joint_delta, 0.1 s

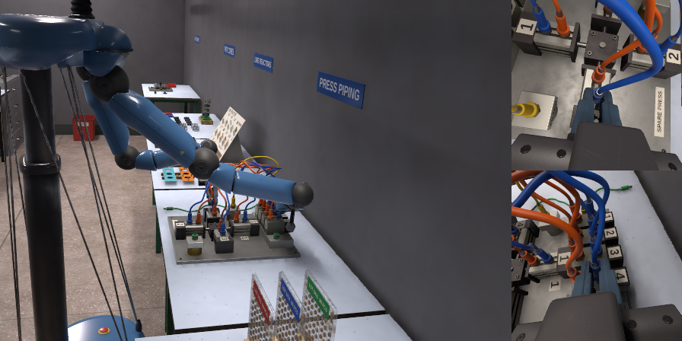R joints 26 46 37 55 -99 -105, 648 -288 937, 15 83 -54, 99 -17 1, 12. L joints -18 14 91 40 -96 -74, 473 -62 899, -11 -64 -76, -99 17 -1, 12. Torso joints 701. Base. Camera -129 -1692 1559, 41 86 -29, 91 -41 7

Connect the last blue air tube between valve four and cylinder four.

R498511470489515486488 L500502486496504494488 B500500500
